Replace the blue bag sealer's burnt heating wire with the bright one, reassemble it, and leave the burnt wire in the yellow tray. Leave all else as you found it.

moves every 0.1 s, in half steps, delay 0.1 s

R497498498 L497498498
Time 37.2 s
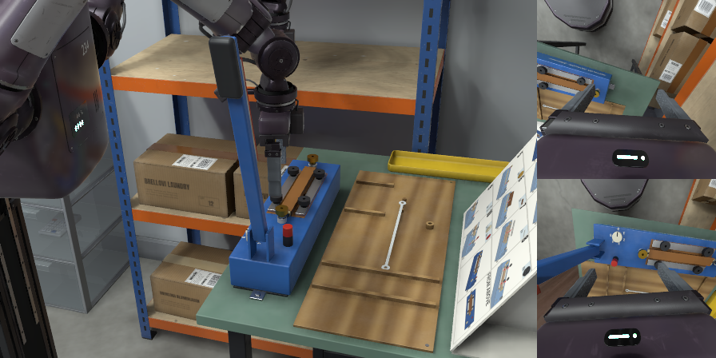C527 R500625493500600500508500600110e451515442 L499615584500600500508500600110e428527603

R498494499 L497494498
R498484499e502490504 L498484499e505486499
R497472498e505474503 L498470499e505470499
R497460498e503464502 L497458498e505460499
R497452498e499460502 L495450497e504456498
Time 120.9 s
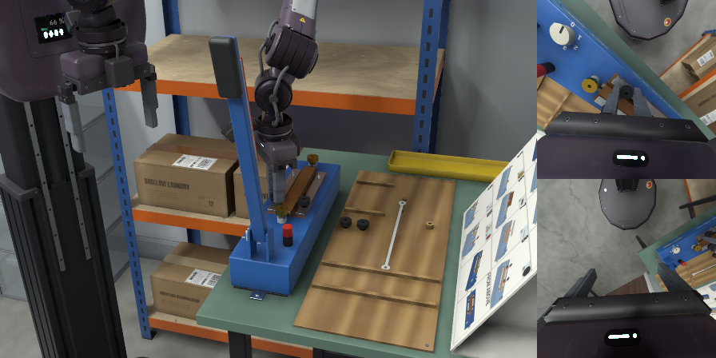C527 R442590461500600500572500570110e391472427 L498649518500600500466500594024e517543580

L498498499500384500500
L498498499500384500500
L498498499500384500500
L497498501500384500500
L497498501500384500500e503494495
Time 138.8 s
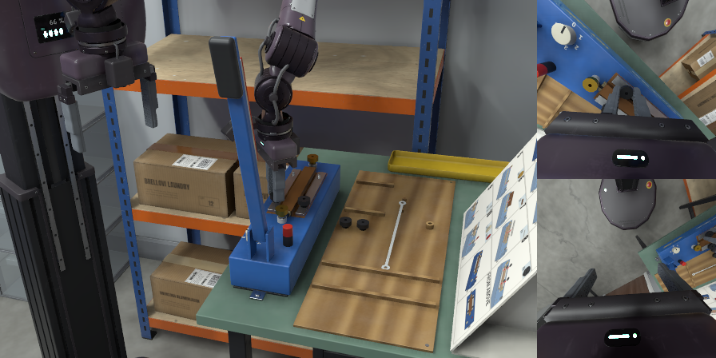C527 R442590461500600500572500570110e391472427 L498649518500600500466500594023e516543581

L498500499500386500500
L498500499500386500500
L498500499500386500500
L497500501500388500500
L497500501500388500500
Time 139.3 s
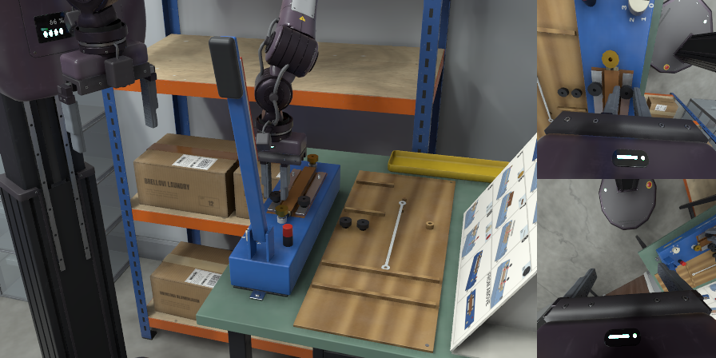C527 R442590461500600500572500570110e391472427 L498649518500600500402500520022e516543581

L497500501500388500500
L497500501500388500500
L497500501502386501500e505500491
L497500501502386501500
L496500500500388500500
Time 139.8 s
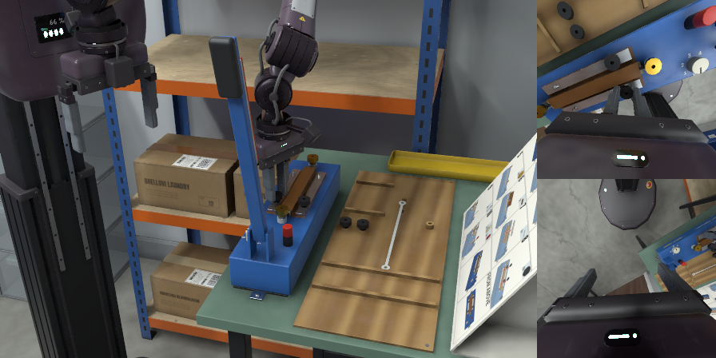C527 R442590461500600500572500570110e391472427 L498648518500600500437500422022e516543581

L496500500500388500500
L497500498500388500500
L497500498500388500500
L497500498500388500500
L497500498500388500500
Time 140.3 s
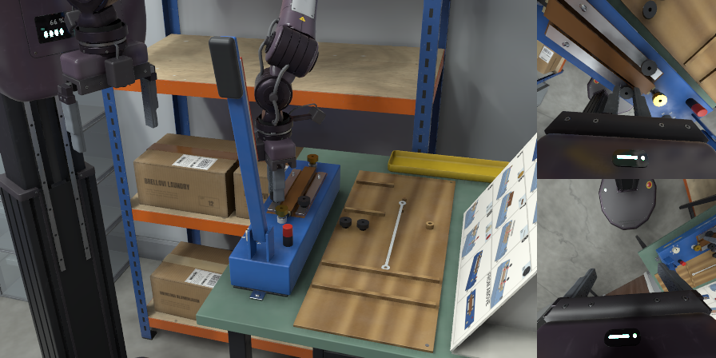C527 R442590461500600500572500570110e391472427 L499648519500600500539500408022e516544581

L497500498500388500500e503498495
L497500498500388500500
L498500499500388500500
L498500499500388500500
L498500499500388500500
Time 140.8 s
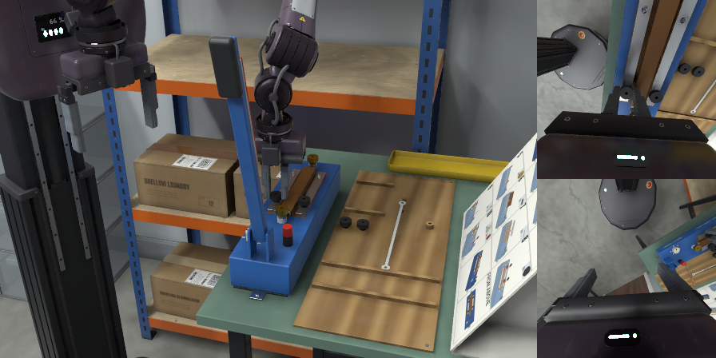C527 R442590460500600500572500570110e391472427 L498648518500600500600500491022e516544581

L498500499500388500500
L498498499500388500500
L498496499500386500500
L498494499498392499500
L498496499499434497500
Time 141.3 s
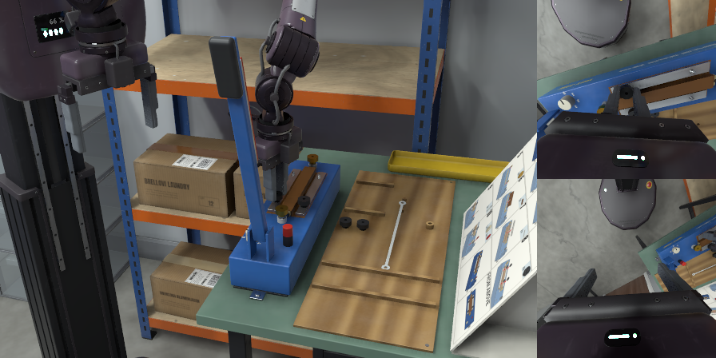C527 R442590460500600500572500570110e391472427 L498648518499600500554500584022e516544582

L498498499501478498500
L497498501500496500500
hold
hold
L498480499500518500500
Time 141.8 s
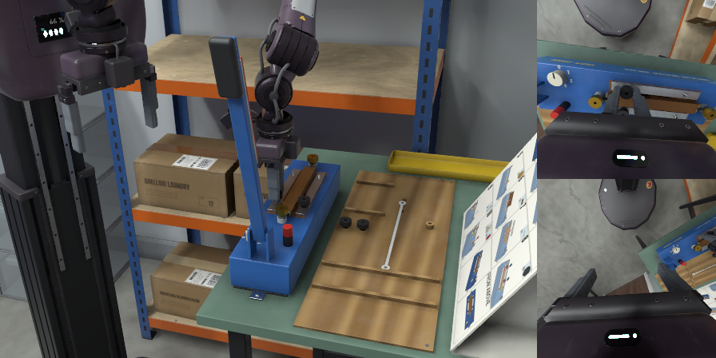C527 R442590460500600500572500570110e391472427 L498648518500600500526500596022e516544582

L501462498500542500500
L520464493500570500500
L545476487500596500500
L562488481501606498500e514492485
L569496477501608498500
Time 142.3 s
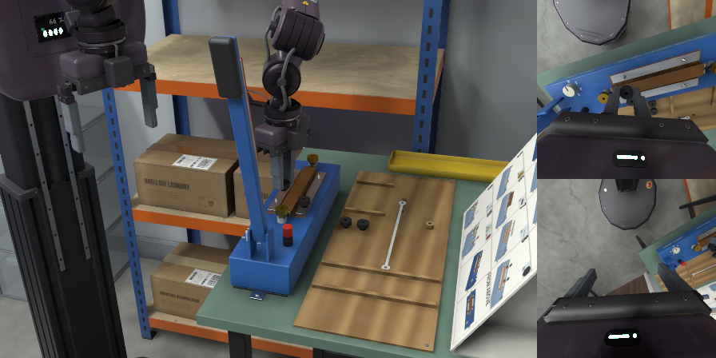C527 R442590461500600500572500570110e391472427 L504641517499600500571501571022e515542583

L574498476500608500500
L572498479500610500500
L570498478499610497500
L569500477501610498500
L562508481500610500500
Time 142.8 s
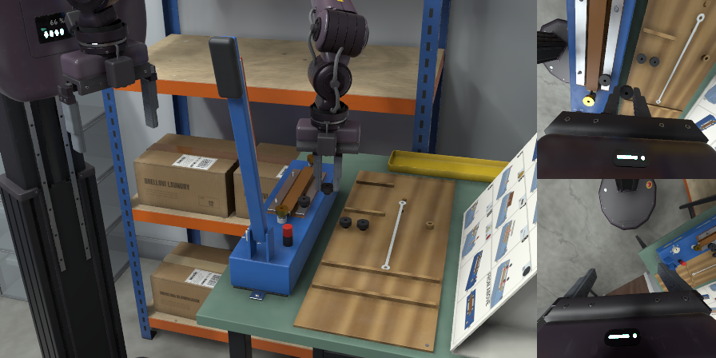C527 R442590460500600500572500570110e391472427 L525641510500600500596500474022e519542578

L551520483498608499500
L534538490498608499500e514506469
L519554495499610497500e513506470
L506562497499606497500
L498566499500598500500
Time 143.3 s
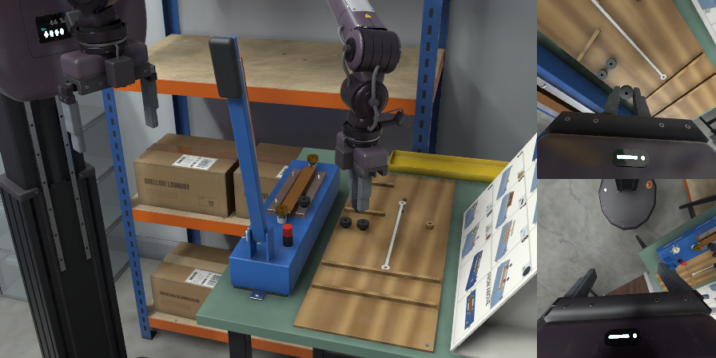C527 R442590460500600500572500570110e391472427 L537649506500600500525500403022e523544569

L497554501500568500500
L496540502498538499500
L497530501498516499500
L497526501
L497516501
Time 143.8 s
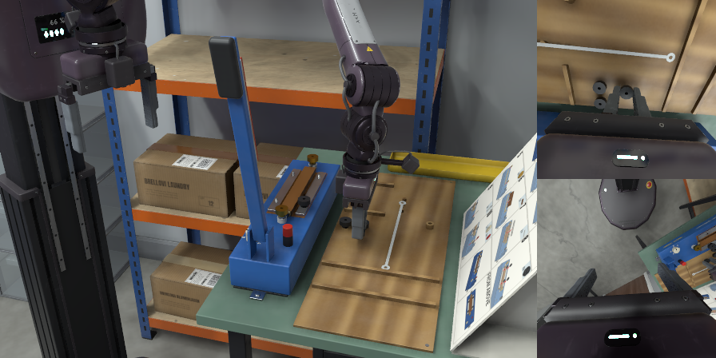C527 R442590460500600500572500570110e391472427 L538664506500600500470500405022e524548564

L497506501500500500512
hold
hold
hold
hold
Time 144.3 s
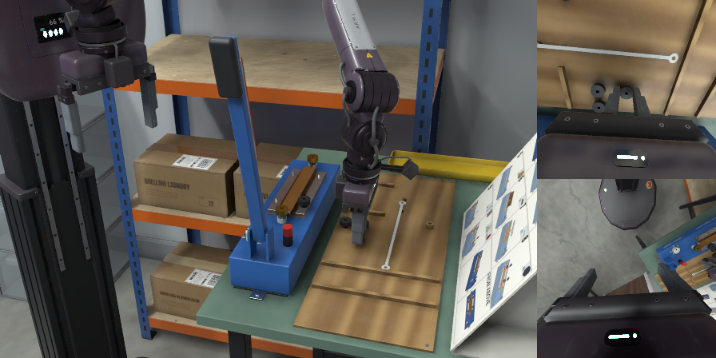C527 R442590460500600500572500570110e391472427 L538666506500600500470500405022e524549563

hold
hold
hold
hold
hold
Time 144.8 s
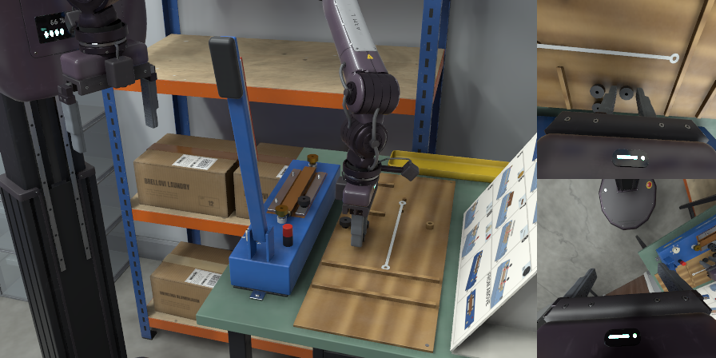C527 R442590460500600500572500570110e391472427 L538666506500600500470500405034e524550563

L498496499
hold
hold
hold
L497478501501510498500
L497456501501524498500
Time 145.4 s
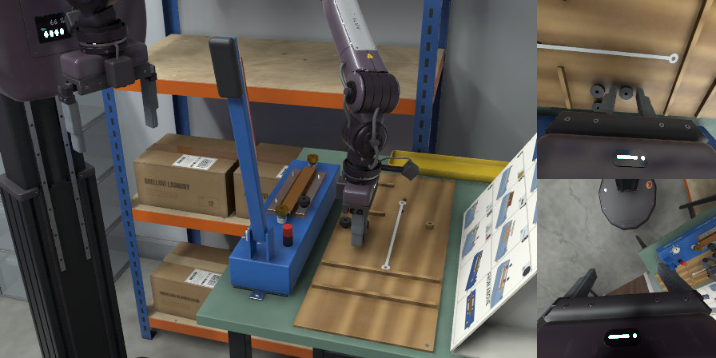C527 R442590460500600500572500570110e391472427 L538666506500600500470500405034e524549563

L497436501500554500500
L497426501500584500500
L495424501500596500500
L486430504500598500500e495468520
L470446508500600500500
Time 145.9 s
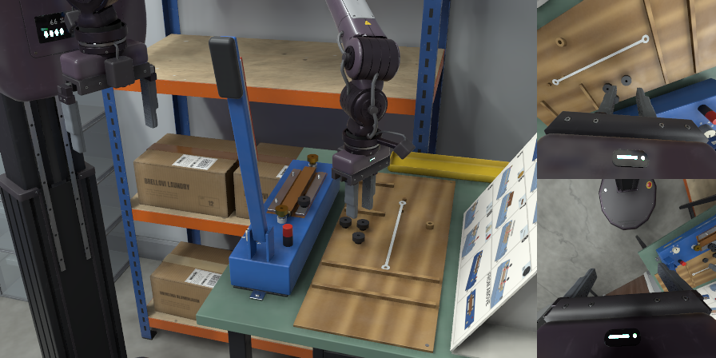C527 R442590461500600500572500570110e391472427 L537649506500600500422500438034e523543569

L454464512502602501500
L438480519502600501500
L427492522500600500500
L421500524500600500500
L425506521500600500500
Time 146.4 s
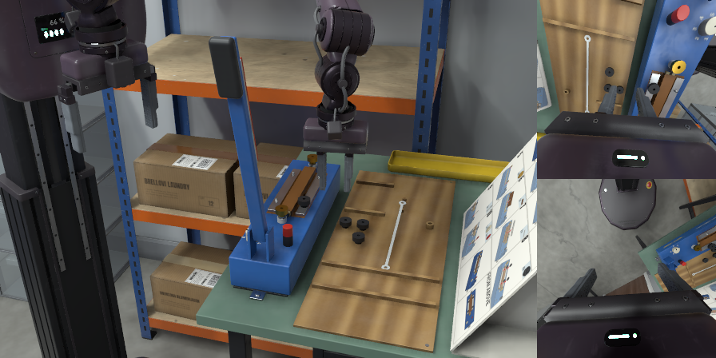C527 R442590460500600500572500570110e391472427 L524640510500600500405500530034e519539577

L445520515500594500500
L467534509502582501500
L485536503502556501500
L496530500500526500479e510502487
L499516502e505498491
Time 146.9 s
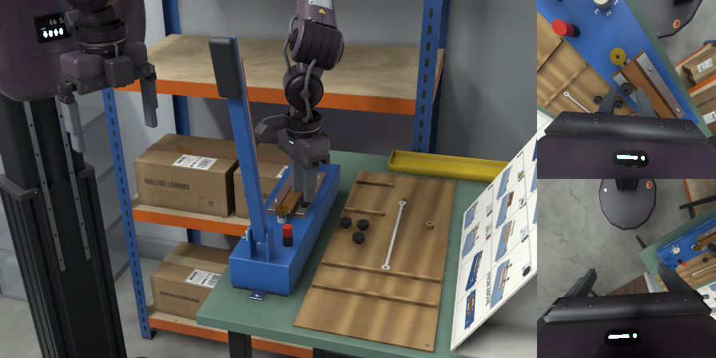C527 R442590460500600500572500570110e391472427 L512647514500600500455500589034e519541578

hold
L496498500500500500500
hold
hold
hold
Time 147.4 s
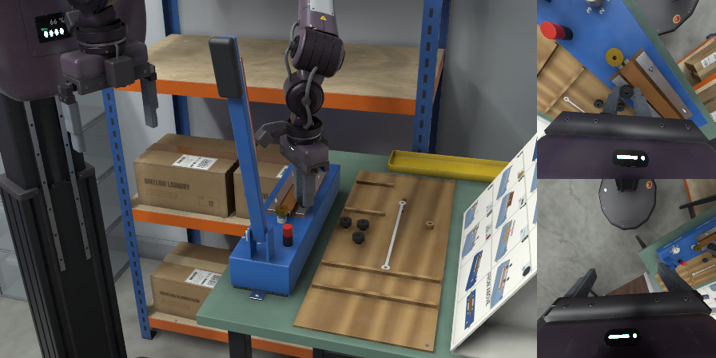C527 R442590461500600500572500570110e391472427 L512649514500600500458500591024e519541577

hold
L496498500500450500500
L496498500500400500500
L496498500500384500500
L496498500498384499500
L496498500498384499500
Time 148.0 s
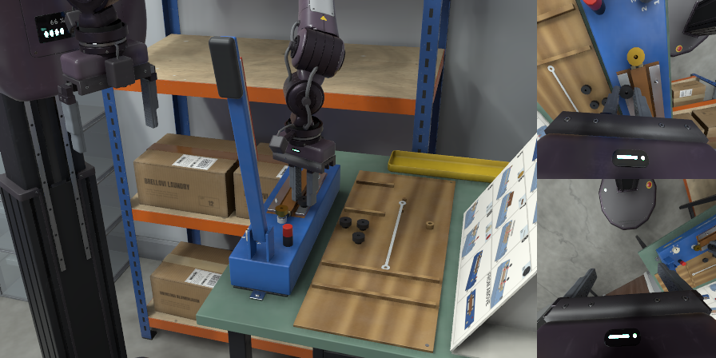C527 R442590460500600500572500570110e391472427 L512649514500600500414500552024e519541577

L497498498500384500500
L497498498500384500500e503500495
L497498498498384499500
L497498498498384499500
L498498499500384500500
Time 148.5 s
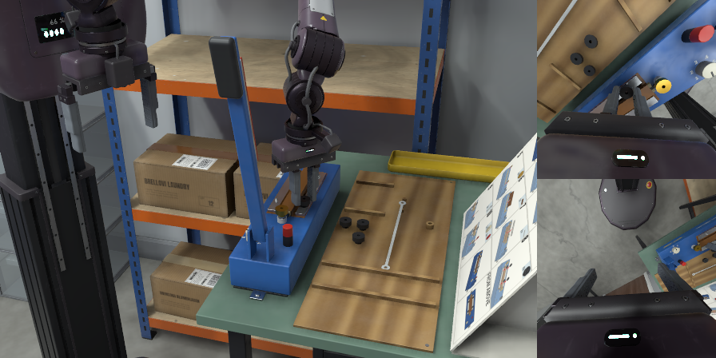C527 R442590461500600500572500570110e391472427 L512649514500600500416500446024e519542578

L497498501500384500500
L497498501500384500500e502498497
L497498501500384500500
L497498501500384500500
L497498501500384500500
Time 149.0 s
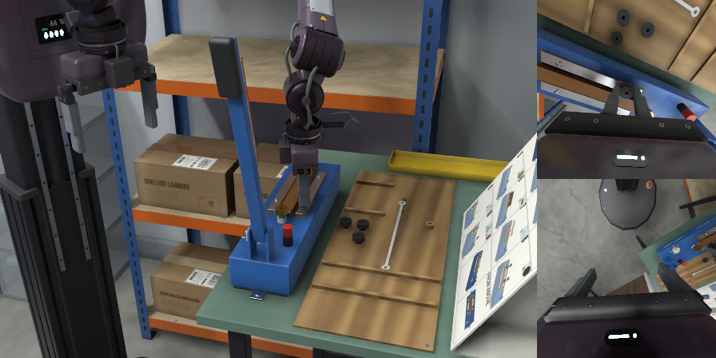C527 R442590460500600500572500570110e390472427 L512649514500600500512500401024e518542578

L497498501500384500500
L497498501500384500500
L497498501500386500500
L497498501500386500500e502498497
L497498501500384500500
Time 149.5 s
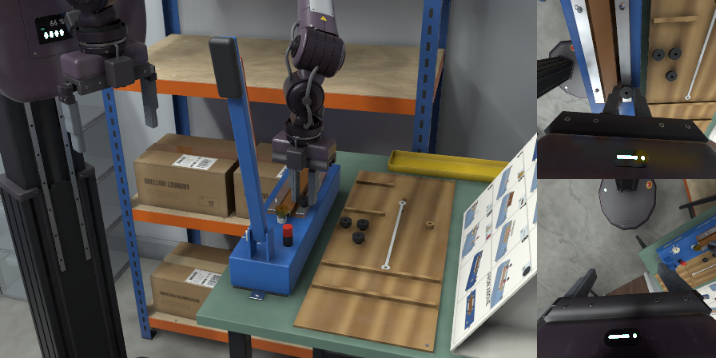C527 R442590460500600500572500570110e390472427 L512649514500600500594500467024e518543579

L497498501500384500500
L496498500500384500500
L496498500500384500500
L496498500500388500510
L496498500500408500509
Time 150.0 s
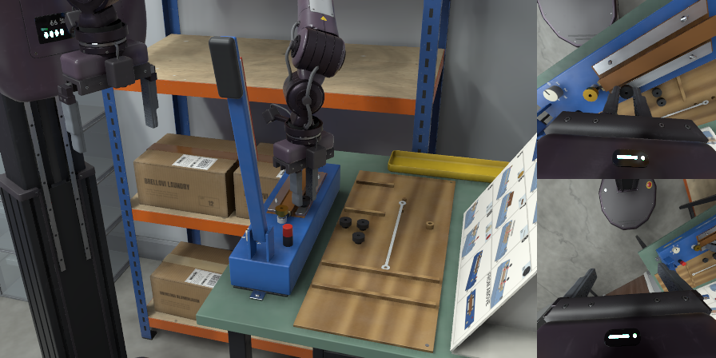C527 R442590460500600500572500570110e391472427 L512649514500600500571500571024e518544579

L496498500500436500500
L496498500500490500500e504494493
L497498501500544500500
L500498500500582500500
L497500501500606500500
